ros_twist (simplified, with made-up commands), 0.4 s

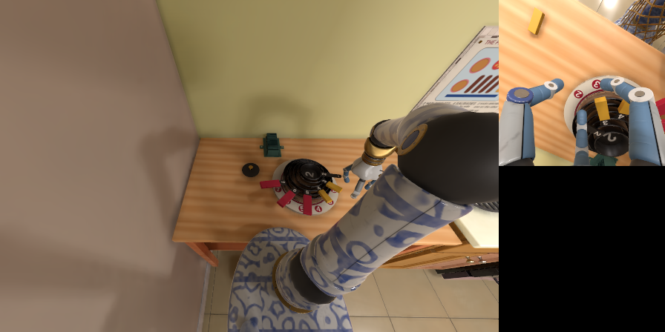R 348 -259 157, -8 -13 -99, 5 99 -14, 64, tips 0 -40 147, 35 20 147, -35 20 147. Base. Head 0 52. Camera 16 151 707, 62 0 -78, 0 -100 0

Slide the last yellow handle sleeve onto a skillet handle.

twist: {linear: {x: 0.000, y: 0.002, z: 0.000}, angular: {x: -0.16, y: -0.25, z: -1.82}}
gripper: {position: 0.064}
thumb: {thumb_x: 0.000, thumb_y: 0.000, thumb_z: 0.000}
index: {index_x: 0.000, index_y: 0.000, index_z: 0.000}
middle: {middle_x: 0.000, middle_y: 0.000, middle_z: 0.000}
cmd_vel: {linear: {x: 0.000, y: 0.000}, angular: {z: 0.000}}
head: {pan: 0.00, tilt: 0.00}
